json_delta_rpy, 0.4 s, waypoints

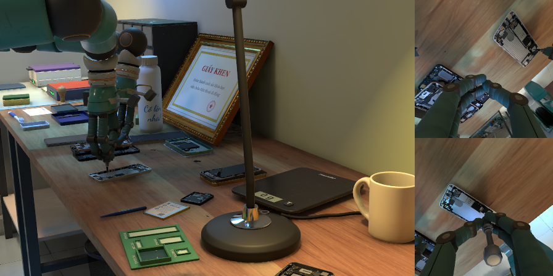R 504 -87 62, 0 -1 -100, -69 -72 0, 4, tips 0 -10 145, 12 9 146, -12 13 145. L 562 48 56, -29 -12 -95, -70 -65 29, 0, tips 0 6 145, 12 -4 146, -12 -3 146. Base. Camera 172 -1256 391, 43 87 -25, 90 -45 -2

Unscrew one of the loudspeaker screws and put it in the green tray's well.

{"right": {"position": {"x": -0.5, "y": -0.8, "z": 6.1}, "rotation": {"roll": 0.5, "pitch": -0.2, "yaw": -26.3}, "grip": 0.00, "thumb": {"thumb_x": 0.0, "thumb_y": 14.2, "thumb_z": -7.1}, "index": {"index_x": 0.0, "index_y": -5.4, "index_z": -2.8}, "middle": {"middle_x": 0.0, "middle_y": -17.0, "middle_z": -7.0}}, "left": {"position": {"x": -0.3, "y": 0.1, "z": -0.2}, "thumb": {"thumb_x": 0.0, "thumb_y": -1.8, "thumb_z": -0.7}, "index": {"index_x": 0.0, "index_y": 1.5, "index_z": -0.8}, "middle": {"middle_x": 0.0, "middle_y": 1.5, "middle_z": -0.5}}, "base": {"forward": 0.2, "left": 0.0, "turn_left": 0.0}}
